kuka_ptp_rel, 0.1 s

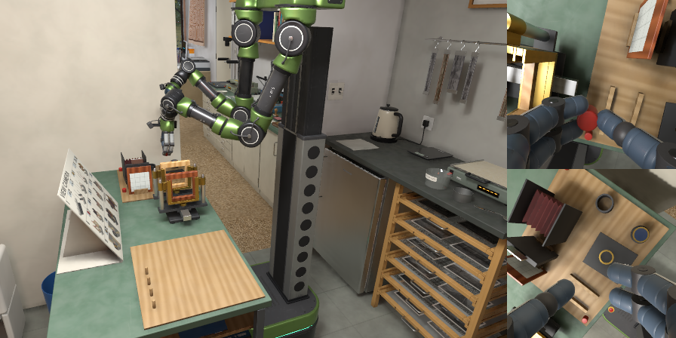R joints 33 -5 137 46 -99 125, 433 -331 1184, 25 0 -97, -74 -65 -19, 27, tips 0 -23 145, 12 22 147, -12 22 147. L joints -35 15 98 21 -84 133, 491 -93 1080, 10 10 -99, 12 -99 -9, 8, tips 0 12 145, 12 -11 146, -12 -13 147. Torso joints 821. Base. Camera 723 1384 1605, -37 -85 -38, -92 39 4

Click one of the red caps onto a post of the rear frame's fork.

R: GRIP(27.7)
L: PTP_REL {A1 2.10, A2 -0.42, A3 3.69, A4 1.29, A5 -4.15, A6 -0.97}
L: GRIP(0.0)
